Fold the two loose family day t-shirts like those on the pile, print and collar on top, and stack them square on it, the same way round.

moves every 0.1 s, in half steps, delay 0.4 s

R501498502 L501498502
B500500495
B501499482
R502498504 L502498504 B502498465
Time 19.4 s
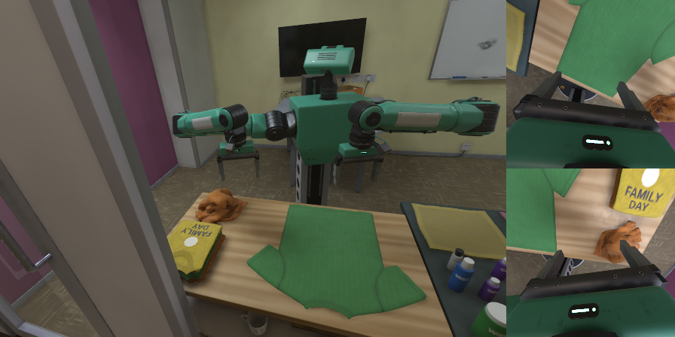C528 R482606431500600500400500495110e423575498 L575606412501600500400501494110e666564428

B502498450
B502498440
B502497436
B502497437
B502498443
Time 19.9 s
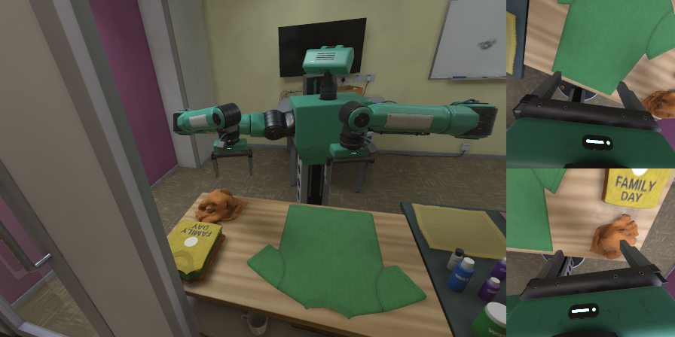C528 R471606440500600500400500505110e419575513 L562606412501600500400501504110e654564419

B502498453
B502499468
B501499486
hold
hold
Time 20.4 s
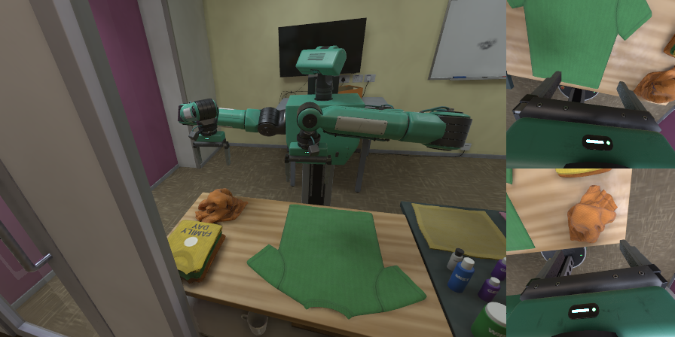C528 R451606466500600500404500527110e417575548 L534606419501600500403501526110e625564405

hold
hold
hold
hold
hold
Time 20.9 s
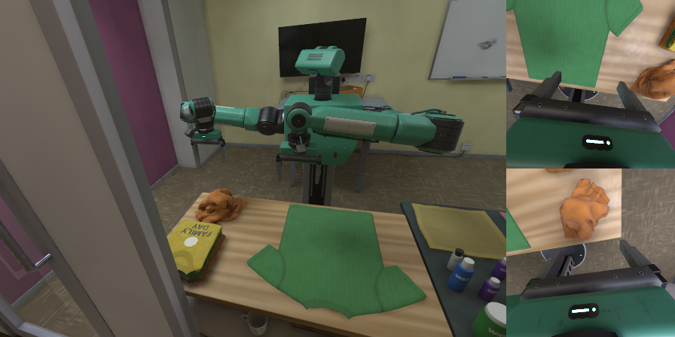C528 R450606469500600500404500529110e417575552 L531606420501600500404501528110e622564404

R548498489500500500496 L524498486500500500496
R594500475500500500492e502442444 L545500470500500500493
R614500470 L558502459
R611500472500500500497 L555502461500500500496
R605502475 L548502466
R602506476499500498496e527430417 L546504467500500500496
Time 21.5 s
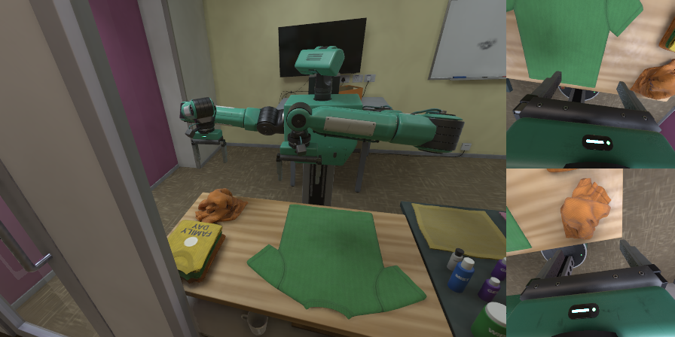C528 R456606467500600500404500529102e417569546 L533606418501600500404501528103e627565403

R602506476e533430416 L548506466
R601504475499500498496e539436413 L548506466498500501497
R597506476e544444411 L546506467
R595508477500500500496e548450409 L545508468500500500496
R592510479e553456411 L543508469
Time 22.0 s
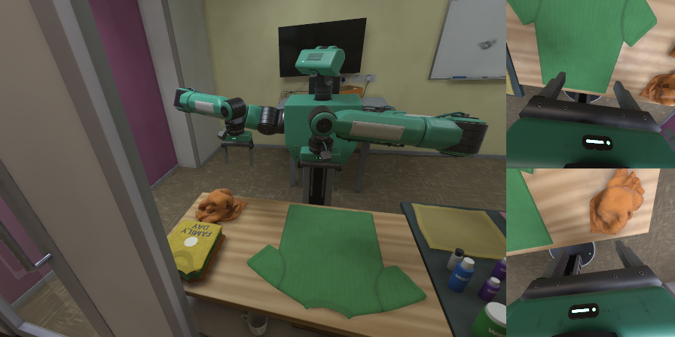C528 R484607459499600500404499529095e423550525 L547608407501600500404501528095e640568403

R590512480499500498496e557462415 L543510469500500500496
R588510480e559466419 L542510471
R585512480499500498497e563472422 L540512472500500500496
R582514481e564480425 L537512471
R580514482500500500496e564484430 L537514471500500500497
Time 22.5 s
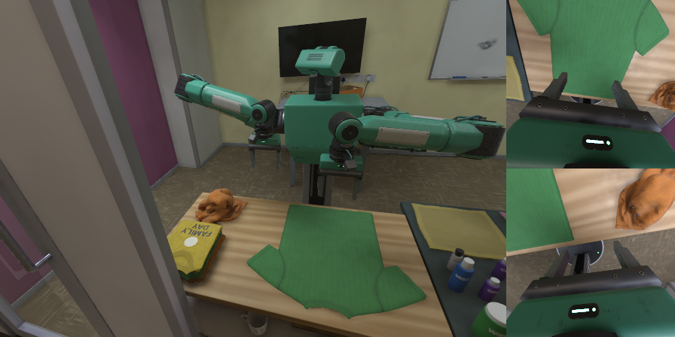C528 R510610453499600500404499529083e437536501 L559610398500600500404500528084e652571403

R576514484e564488434 L536514472
R575514485499500498496e564492439 L535514475498500501496
R573516486e561496442 L533516476
R569518487499500498496e563500446 L533518476500500500496
R567518486e561502451 L530518475
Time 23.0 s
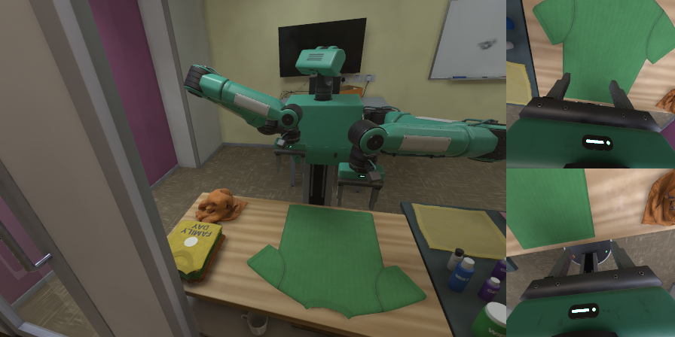C528 R533614447499600500404499529076e455529482 L570614389500600501404500528077e661574405

R565518487500500500497e560504454 L528516476499500498497
R561518489e559508457 L527518478
R559518490499500498496e557510462 L527518478498500501496
R557520491e554510465 L525518477
R554522492500500500496 L524520480500500500496
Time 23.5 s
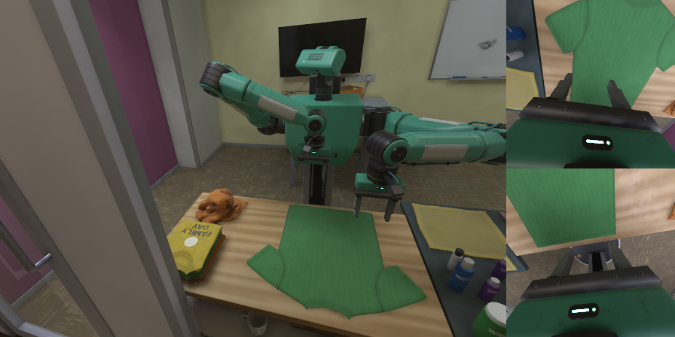C528 R552619442500600500404500529065e473528468 L579619381500600500404500528066e668577407

R551522491 L522520481
R549522492499500498496 L521522479500500500497
R546522494 L519522480
R544522495500500500496 L518522483500500500496
R544522495e548514480 L518520483
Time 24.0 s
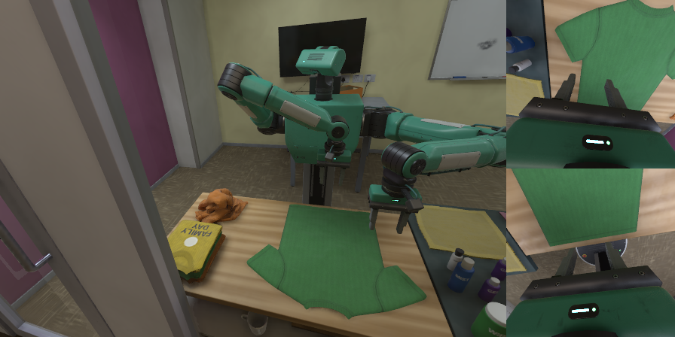C528 R568625439499600501404499529057e489531458 L586625375500600500404500528058e673580408

R542524496497500499496 L518522483498500501496
R539524497 L515522484
R534524497500500500497 L513522485499500498497
R532524498 L513524485
R530524499499500498496 L513524485500500500496
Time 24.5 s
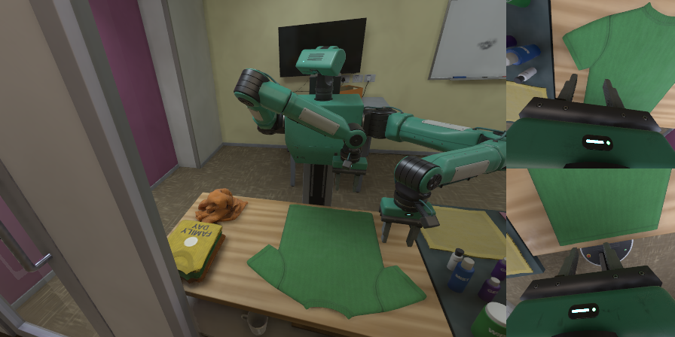C528 R582632436500600500404500529045e502534452 L592632368499600500404499528047e676584409

R529524500 L513524485
R527524501 L509524487
R523528502 L507528488
R521532503500500500500e532520489 L507530488
R521536501e532522489 L507536488
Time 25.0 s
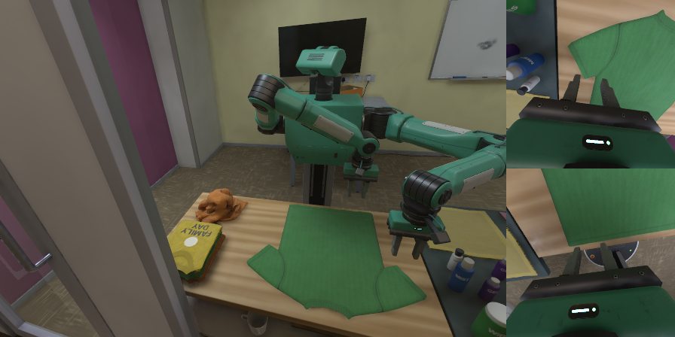C528 R591639435500600500404500529038e511540448 L596639364500600500404500528040e677587410

R521540503e530526488 L506538488
R518544505 L504544489
R516546506e518544483 L504546489
R514546507e507558477 L505546491e495516498
R510544506e500562476 L503544492
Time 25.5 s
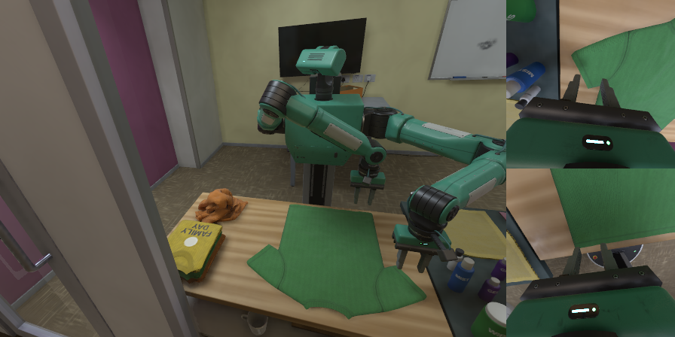C528 R597648435500600500404500529038e520545446 L598648360500600500404500528040e677591410

R504526505e499540485 L500524496
L499506503
R500498504
L499498503
hold
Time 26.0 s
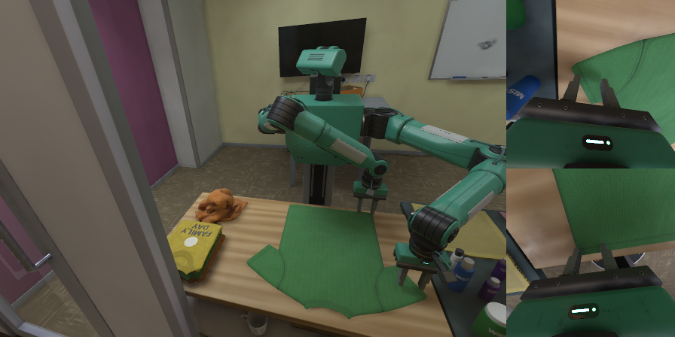C528 R601661436500600500404500529038e523557441 L599661357500600501404500528040e676595409

R498498501
R496496502 L497496504
hold
L497496504
hold
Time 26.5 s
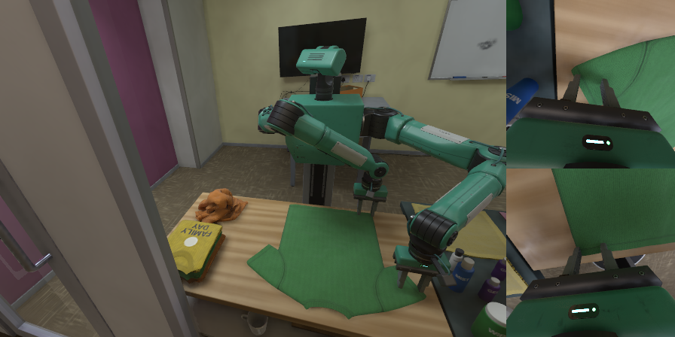C528 R602661436500600500404500529038e523557441 L599661357500600500404500528040e676595410

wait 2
R499500503 L499500503
R499502503 L499502503
R499504503 L499504503
R498504501 L499504503
R498504501 L499504503
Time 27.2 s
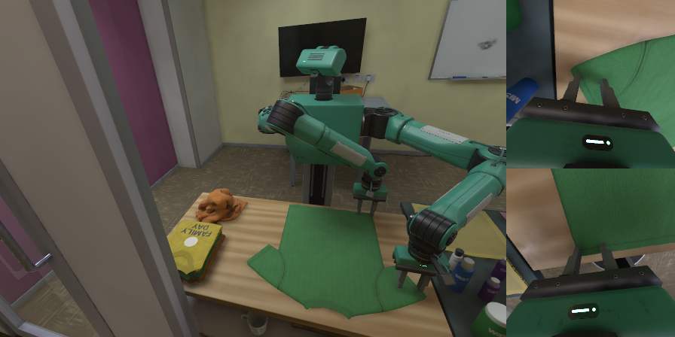C528 R601661436500600500404500529038e523557441 L599661357500600500404500528040e676595409

R499504503 L498504501
R499504503 L498504501
R499504503 L499504503
R499504503 L499504503
R499504503500500500495 L499504503500500500495
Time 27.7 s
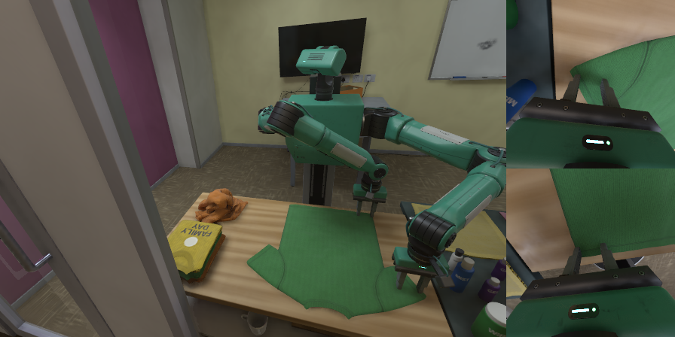C528 R601662436500600500404500529038e523558441 L599663357500600500404500528040e676596409

R497504504 L497506504
R495504504500500500494 L495504503500500500495
R493504503 L493504503
R493504503500500500496 L493504503500500500494
R493504503 L494504505
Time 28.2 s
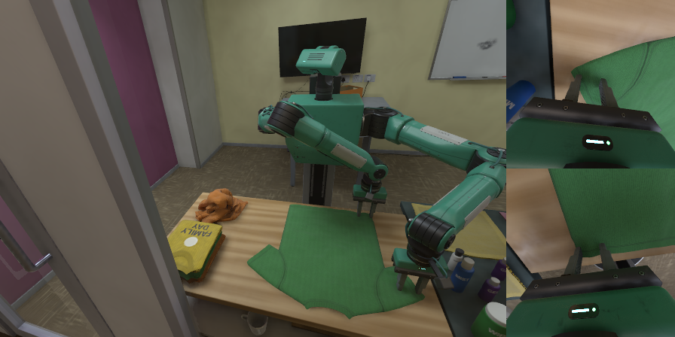C528 R601663436500600500404500529033e523558441 L599664357500600500404500528035e676596409

R493504503500500500495 L494504505500500500495
R493504503
R493504503500500500495 L495502503500500500495
R493502503 L493504503
R493504503500500500496 L493504503500500500495
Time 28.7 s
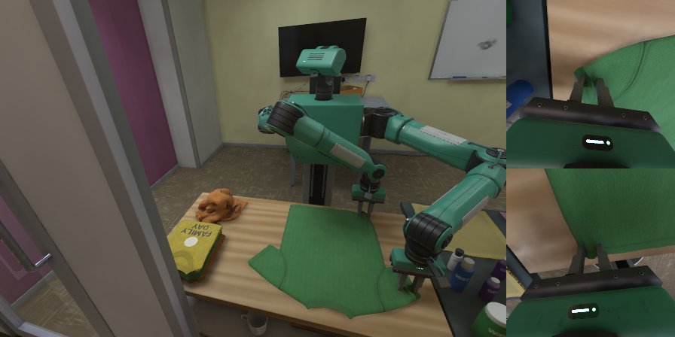C528 R600663437500600500404500529019e522558441 L598664358500600500404500528020e675596409

R493504503 L494502505
R493502503500500500497 L495504504501500502497
R493502503 L495504504
R493504503 L495504503500500500495
R493504503 L493504503
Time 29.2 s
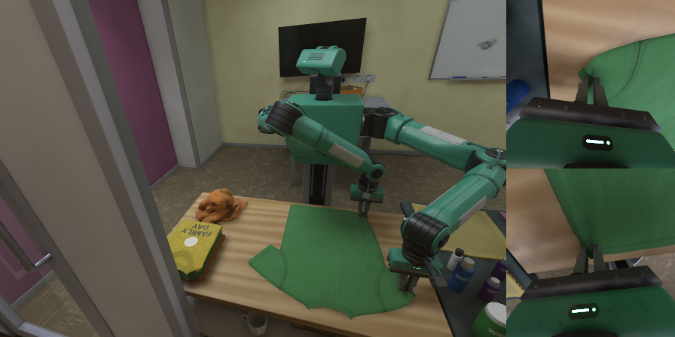C528 R599663437500600500404500529011e521558441 L596664358500600500404500528010e674597409

R493504503 L494504505
L495504504
R495502503
hold
R496504502
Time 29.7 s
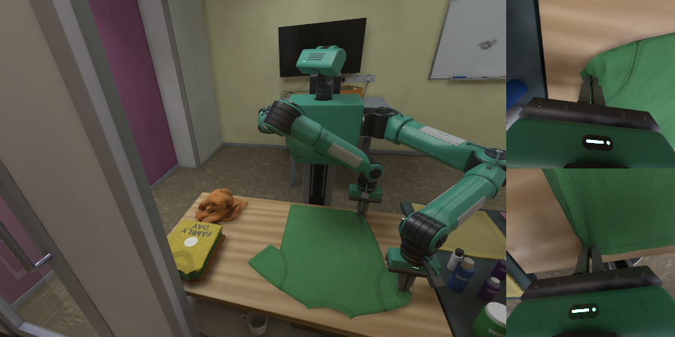C528 R598663437500600500404500529006e520557441 L595664358500600500404500528003e673597408

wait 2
R496496502 L491480504
R493490503 L484458508500502500500
R491486504499498498495 L477448508
R492484506 L476450511
R492486506500500500500 L474456510
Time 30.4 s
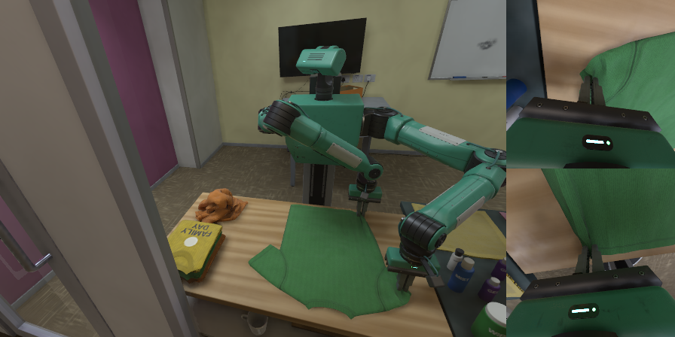C528 R598663437500600500404500529006e520557441 L595663358500600500404500528003e673596408

R491488504 L472464511
R491488504497500493500 L468470513497500495500
R491488504496500486500 L467474514497502488500
R487488506497500484500 L460478514496500486500
R487490506496500482500 L458478513496500486500
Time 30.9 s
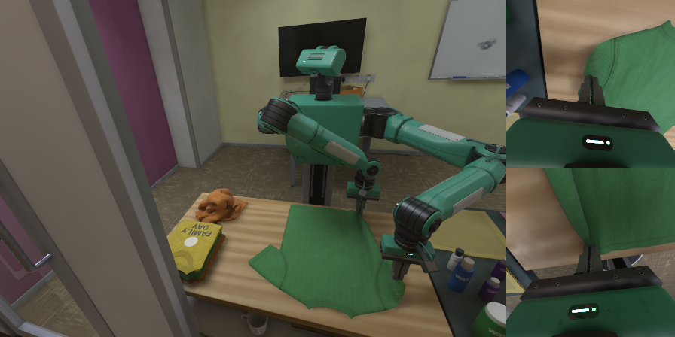C528 R596660438500600500404500529004e517555441 L589651360500600500404500529003e669591407

R488492503494500483500 L456480514496500486500
R487492506494500483500 L455484517496500486500
R487494506494500483500 L457488516496500486500
R487496506495500485500 L457492516496500486500
R487498506496500482500e463500506 L459498515496500486500
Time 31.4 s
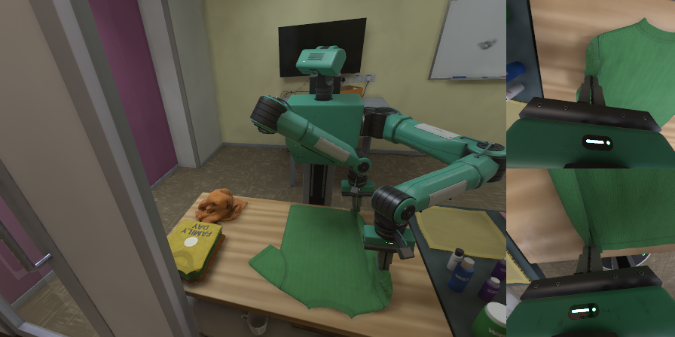C528 R593657439515599496405515528004e507553442 L577645364511599497405512529003e657587403

R487498506495500480500e461502507 L460502514495500485500
R489498505493500481500e456510505 L459506515495500485500
R488500508494500483500e455518503 L459508515495500485500
R488502508496500482500e455522503 L460512514495500485500
R489502505495502480500 L462514513495500485500
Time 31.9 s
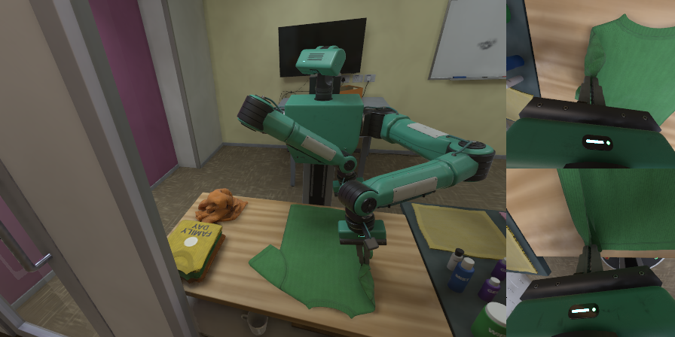C528 R590656439529595492409530527004e496552444 L567643367523597493407524528003e641584400

R489502505495502480500 L462516513495502485500e435490507
R489502505493500481500 L465518514495502485500e429480509
R489504505493500481500 L467518514493500486500
R489506505493500481500 L468522513496500486500
R491506504493500481500 L471526509496500486500
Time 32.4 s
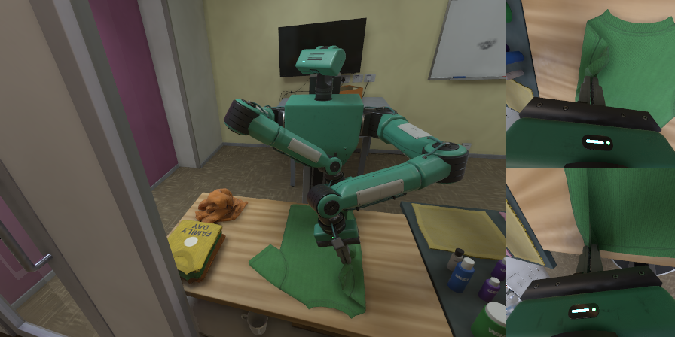C528 R587657440545588487416547526004e483558445 L556647370537592489412538527003e624584401

R492508506495500480500 L472532511496500486500
R491508504495500480500 L472536511497500488500e440518517
R491508504494500483500 L476534509495500489500e441508519
R495506504497500488500 L486520507497500493500e459500515
L497506504
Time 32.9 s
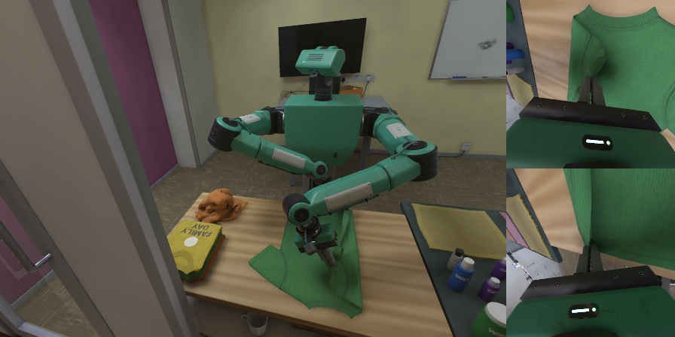C528 R584658441560578482425563522004e467575448 L547654373549586485418551525003e607585404

hold
hold
L501498502
hold
R504500503
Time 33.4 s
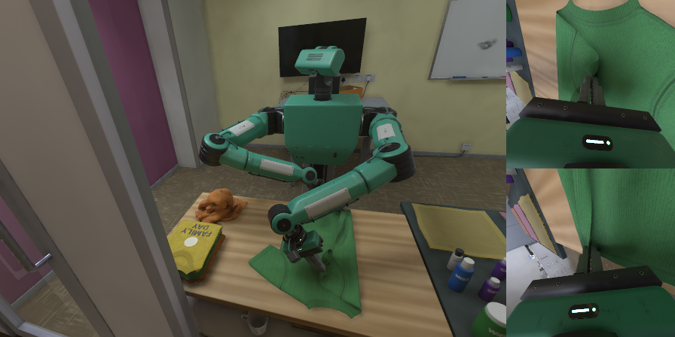C528 R582660442568570480433571520004e460585452 L543660374555582483422557524003e599586407

L504498503
hold
hold
hold
R501498502498500501510 L501498502500500500510
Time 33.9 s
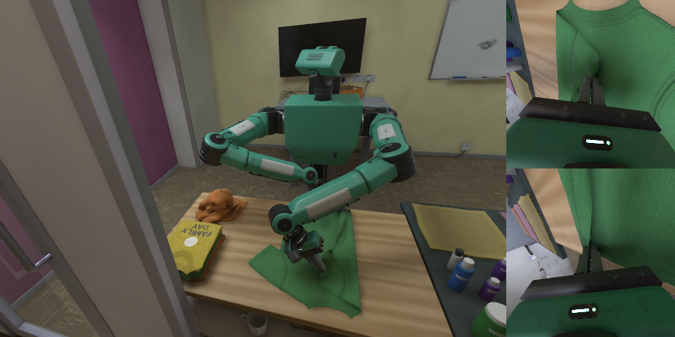C528 R582660442568571480432571520004e460585452 L543660374555582483422557524003e599586407

R501496502498500501511 L501496502500500500511
R501494502 L501494502
R499494503500500500508 L499492503500500500519
R499492503 L499492503
R497492504 L497492504500498500518
R493492503501500502500 L489490505
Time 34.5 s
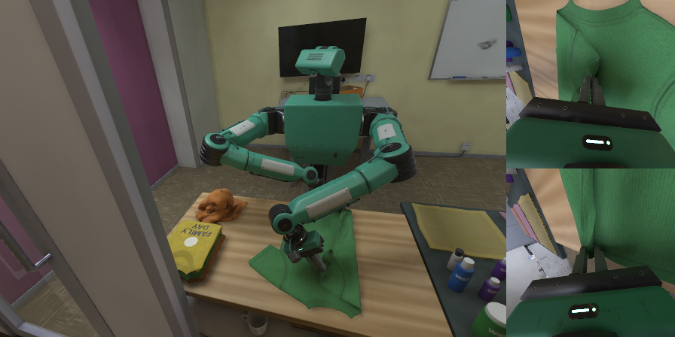C528 R582660442568571480432571520014e460585452 L543660374555582483422557524003e599585407

R487490506500500504505e497466504 L482488509
R480486509501500506500 L474486510
R472484511503500505503 L469484510500500500505
R468482511502500504500 L472480511
R466480512501500506500 L480478509
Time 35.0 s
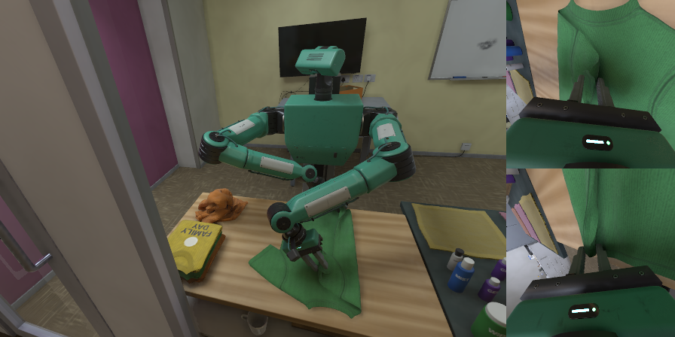C528 R581658442567571480432570520028e459581453 L541658375555582484421557524025e597585408

R464474513505500515500 L491472509503502512500
R460468510507500525505 L502466510507500523505
R456460505508500531500 L513456514507500528500
R450452502508500531500e546356545 L514450520507500528500
R443442501508502531500e513400556 L513442527509500529500
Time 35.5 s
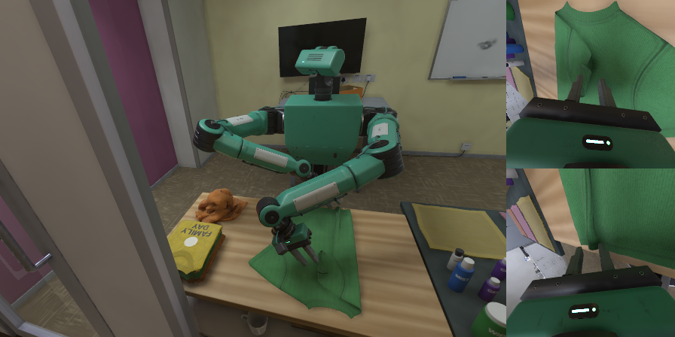C528 R572653445563575481428566521030e457565457 L533653378554582484421557524030e593583409

R436436501510500531505e486438560 L514436529508500527505
R434430500509500529500e468462559 L519430531508500527500
R436432499508498527500e465476552 L522430532509500524500
R461456501507498519500 L515456522505500515500
R487484502 L506484508503500505500
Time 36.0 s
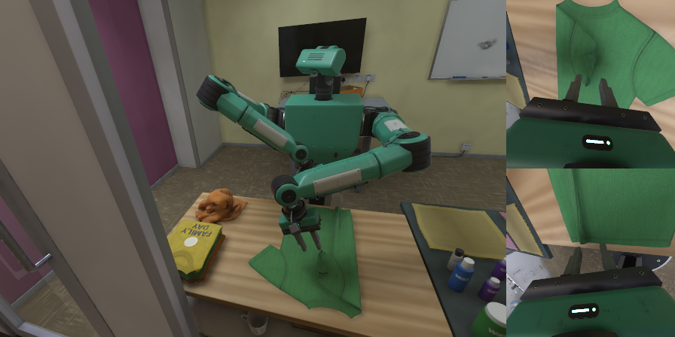C528 R557640446539591487413542526041e463533470 L536640382531595490409532528040e613575404

hold
hold
R474500473501500506500 L547500502502498504500
R448498442503500512497 L597498503502498508497
R446498428504500514500e483524492 L614498503502500510500
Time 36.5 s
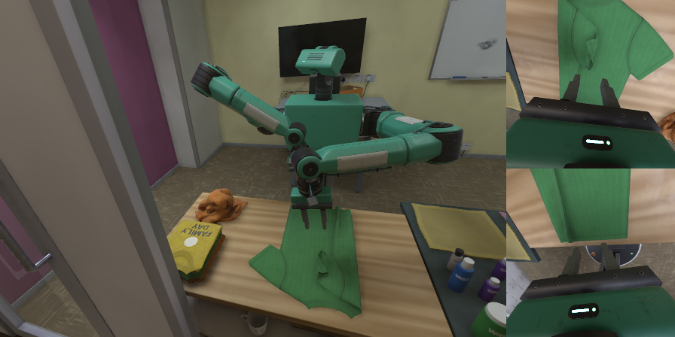C528 R547629446525597492407526528040e458529478 L539628387516599495406517529040e623571402

R451500428502500514497e498516487 L609500506503500507500
R455500428502500514500e508514481 L602498509503500507500
R460500430504500514500e516512473 L592498512503500507500
R468500431504500514500e520512468 L579498518503500507500
R471500434502502514500e527510467 L568500523503500507497
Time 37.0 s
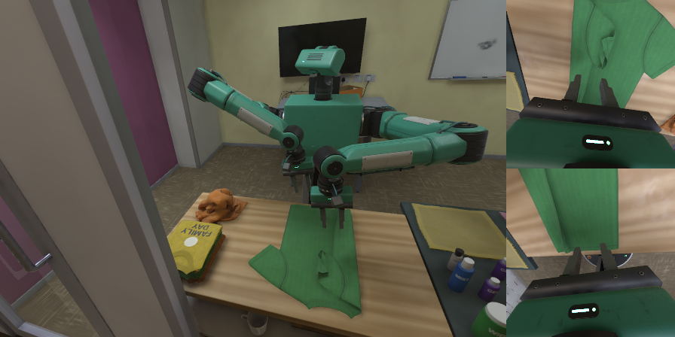C528 R535629431516599495405516528037e455533477 L561629388510599497405511528037e648572402

R475500437502502514497e530510466 L553500528503500507500
R480500439502500513500e532512465 L536500534503500507500
R488502437e529518464 L521502541
R498502435499500503500 L515502546501498502500
R511506430 L511504552
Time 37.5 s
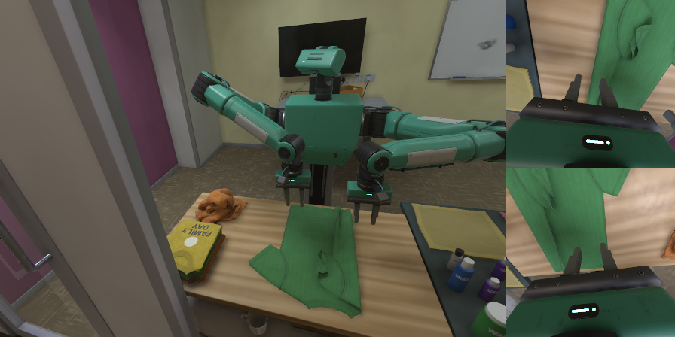C528 R527629414504600499404505529033e461536469 L580629392503600499404503529034e672575409

R525510426 L511510557
R539512424 L512512558
R549514421e569540445 L510514559
R554518423e578544445 L511518561
R559520423e581552446 L509520562
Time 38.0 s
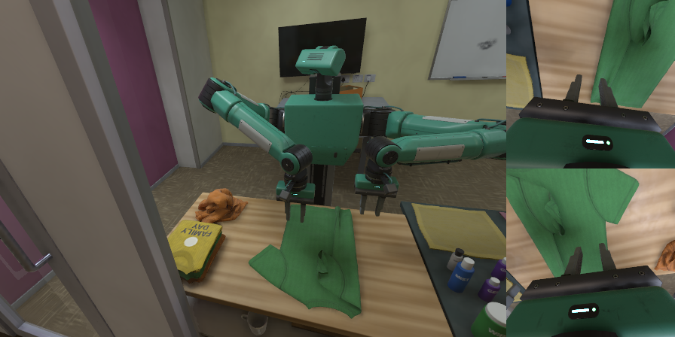C528 R526630395500600500404500529034e470543458 L586630404500600500404500528034e679576412

R561520427e585554451 L508520558
R561522432 L504522556
R557526438 L505524553e495506498
R551526445 L503524549
R543526455 L500526542
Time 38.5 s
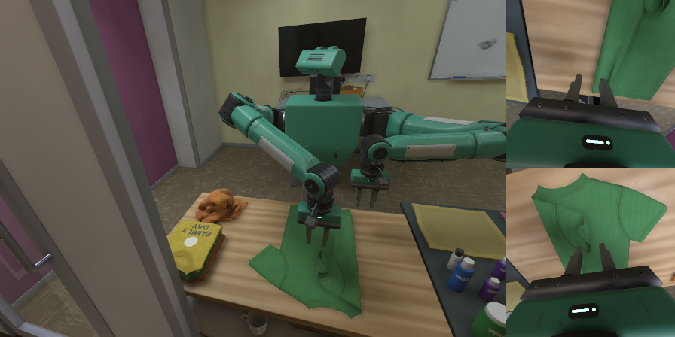C528 R542636371500600500404500529034e491555444 L589636421500600500404500528034e682579413

R534528464 L497528537
R525532473 L497532530
R518536478e549564490 L495536527
R516542482e546568494 L491542524
R513550485 L491548522
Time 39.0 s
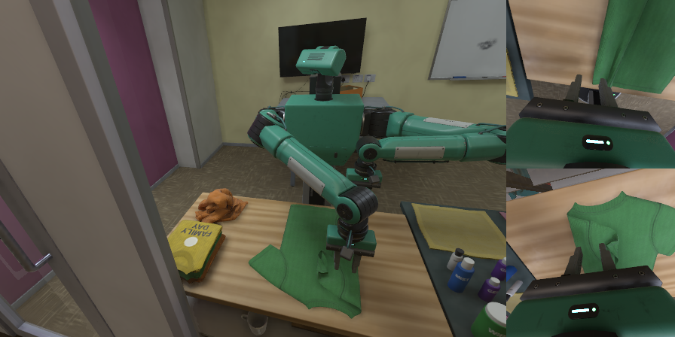C528 R555643358500600500404500529034e512570437 L590643432500600500404500528034e680581411

R509552491 L489552519
R506550495 L488552517
R504530498 L492532511
R502508504
R498496505 L499498503
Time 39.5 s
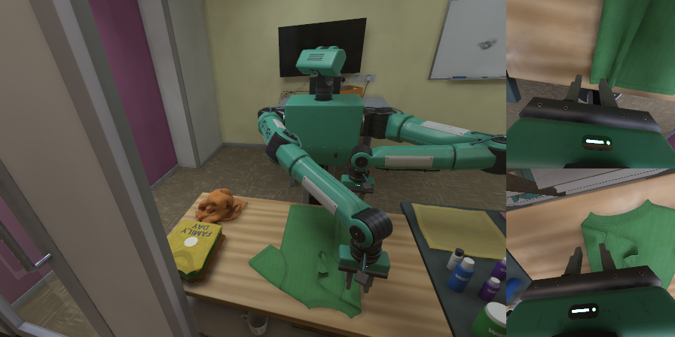C528 R560656351500600500404500529034e523586436 L588656439500600500404500528034e675589409

hold
hold
hold
R496498506
R494496507
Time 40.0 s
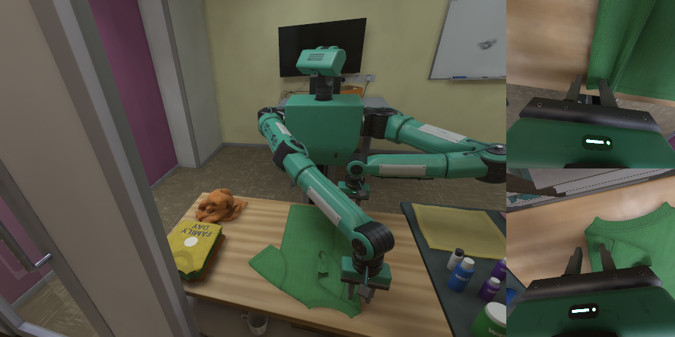C528 R561660351500600500404500529034e526590436 L587660440500600500404500528034e673592408

hold
hold
hold
R498500505 L497500504
R493502508 L493502503
R491504509 L493502503
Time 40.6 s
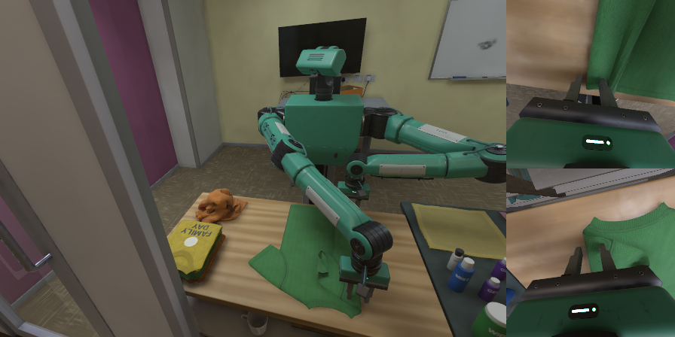C528 R560660351500600500404500529034e525589436 L587660440500600500404500528034e673592408

R494502505 L495502503
R497504504 L499504503
R500504504
R498504505 L499502503
R497504504 L496504502
L498504501
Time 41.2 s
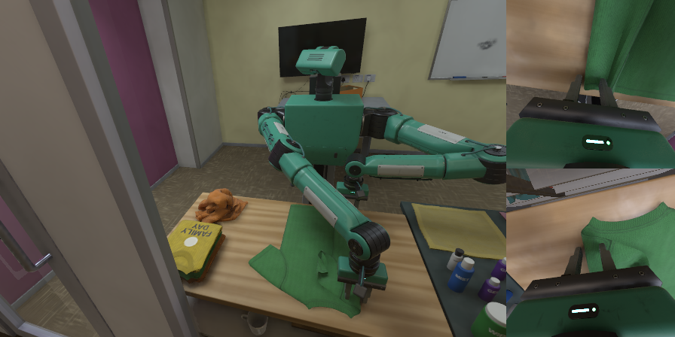C528 R559662351500600500404500529034e523589436 L586662440500600500404500528034e672593408

L500504500
R498504505500500500496 L499504503500500500495
R496504506 L495504504
R494504505499500498494 L495502503500500500495
R494504505 L495502503
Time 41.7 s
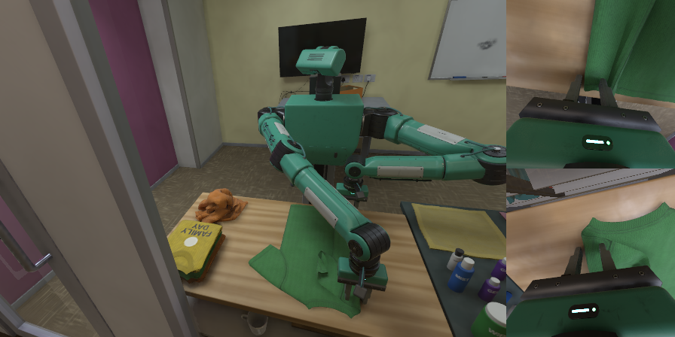C528 R559662351499600500404499529033e524590436 L586663440500600500404500528034e672594408

R494504505499500498496 L495504503499500498495
R494504505 L495502503
R494504505500498500495 L495502503500500500495
R494504505 L493504503
R494504505500500500495 L494504505500500500495
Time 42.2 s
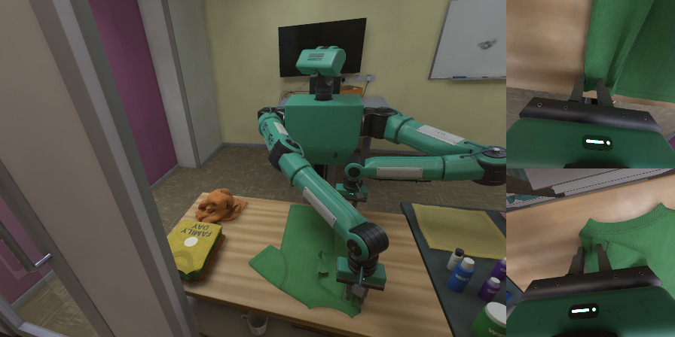C528 R558662351499600499404500529020e522589436 L585663441500600500404500528020e670594407

R492504506 L494502505
R494504505502500499497 L495502504501500497497
R493504503 L495504503
R494506505 L493504503
R492506506 L494502505
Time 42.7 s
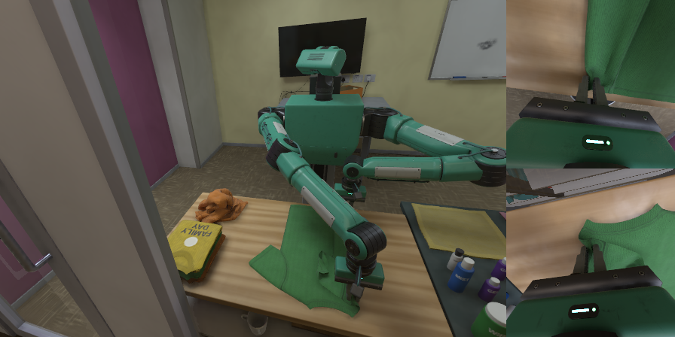C528 R557662352499600499404500529011e520588436 L584663441500600500404500528010e669594407

R491504504
L497504504
hold
hold
L497502504
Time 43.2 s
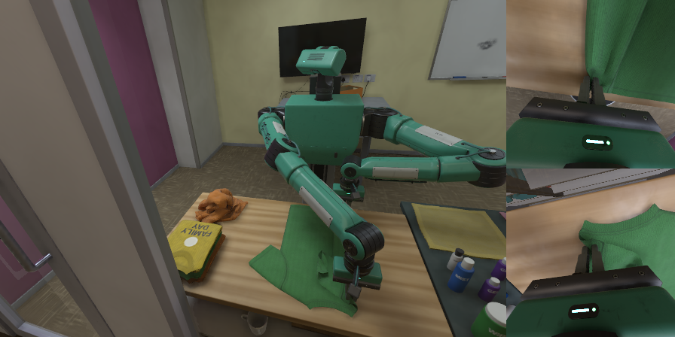C528 R556662352500600500404500529007e519588436 L583663441501600500404500528005e667594406

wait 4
R495502504 L497500504
R490488507 L491486504
R485472509 L486468507
R480460509497500499495 L480458509
R479458512 L478460510499502503500
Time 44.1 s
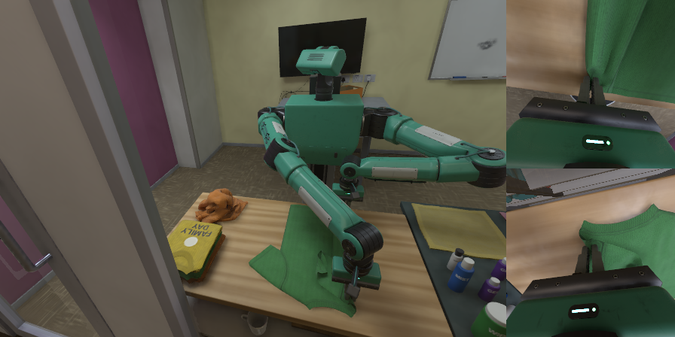C528 R556662352500600500404500529007e518587436 L583663441501600500404500528005e667594406

R475464512 L476466509
R475472512 L476470509500500500500
R472476511500500496500 L471476509498500496500
R468478513498500492500 L468480511499500494500
R462480513498500490500 L462480513498500492500
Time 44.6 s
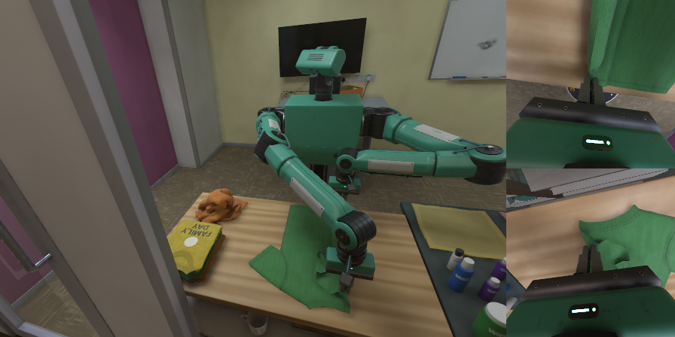C528 R551653354500600499404500529004e509579436 L578654443499600500404499529005e661590404

R460482514498500490500 L460480514497500493500
R459482515498500492500 L459482515497500493500
R459482515498500492500 L459484515498500492500
R457484516498500490500 L457486516498500492500e433480499
R455486517498500490500e447490518 L454488515497500495500e433482503
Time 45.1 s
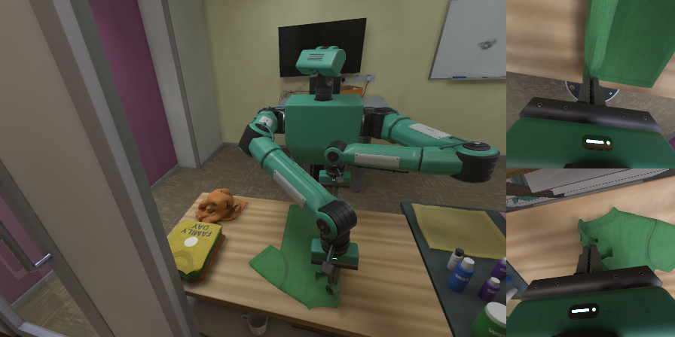C528 R542648357506600498404507529004e495573439 L569648445505600499404505529005e646585401

R453488518498500490500 L453488518497500495500
R452490516497502493500 L455490517497500493500
R454494515497500493500 L455494517498500492500
R454494515498500490500 L454496515499500494500
R455498517497500488500 L456498514497500495500
